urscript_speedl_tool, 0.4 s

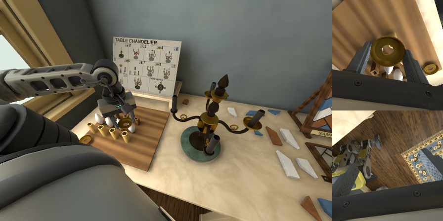R 439 69 -145, 0 100 0, 80 0 -60, 110. L -167 345 292, -1 100 0, -88 -1 -47, 56. Base. Head 36 44. Camera 510, 0 69 72, 100 0 0

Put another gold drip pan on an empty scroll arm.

speedl(in_tool([0.000, 0.000, 0.000, 0.00, 0.00, 0.00]), a=5) # right
rq_move(0) # right
speedl(in_tool([0.119, -0.129, -0.148, 0.00, 0.00, 0.00]), a=5) # left
rq_move(149) # left
set_base([0.000, 0.000, 0.000])
set_head([0.00, 0.00])
